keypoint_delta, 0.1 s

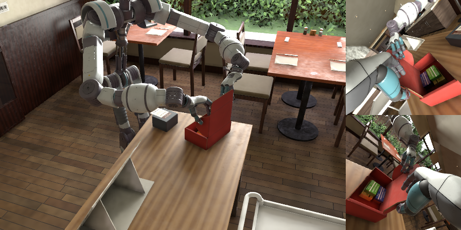R 158 909 1377, 41 91 0, 71 -31 63, 50, tips 20 22 154, 30 93 155, 6 92 154. L 303 911 1537, 3 91 -41, 59 32 75, 51, tips 21 -22 153, 30 -93 155, 6 -92 154. Base. Camera 1111, -1 54 84, 100 1 0

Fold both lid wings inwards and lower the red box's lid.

R508500513495500507498502488t504503500i500500500m500503501 L486499492494500505513502502t503497500i500500500m499499500 B500500500
